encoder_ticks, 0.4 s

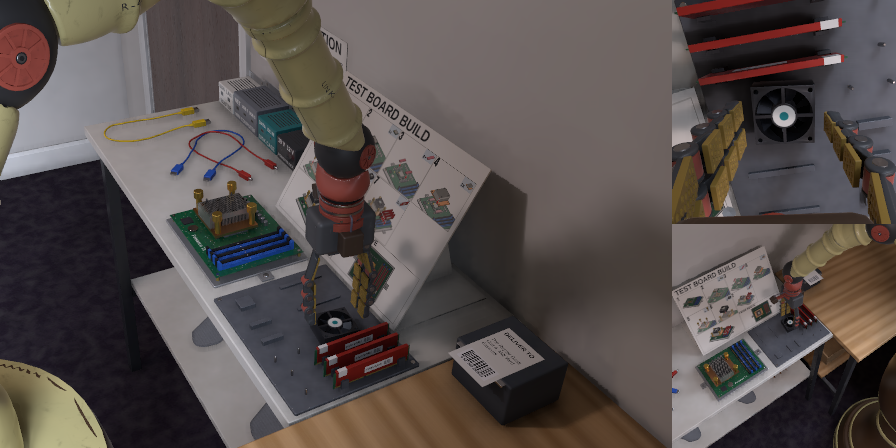R joints -17 34 33 79 0 32 119, 617 184 57, 0 0 -100, -98 21 0, 71. Torso joints 265. Camera 42 -562 830, 51 67 -55, 81 -58 4
1851,2439,2427,2951,2050,2417,3402,71,265

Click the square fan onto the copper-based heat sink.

1852,2459,2432,2941,2050,2403,3401,71,265
